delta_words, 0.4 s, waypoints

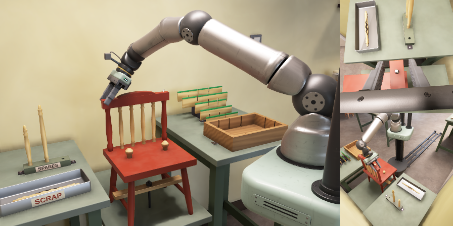R -250 325 1184, -55 78 -29, -47 0 89, 44. Base. Camera 585, 0 30 95, 100 1 0

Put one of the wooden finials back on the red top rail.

R right 17 up 43 near 13 tipaway 6 ccw 13 open 3 B500500500
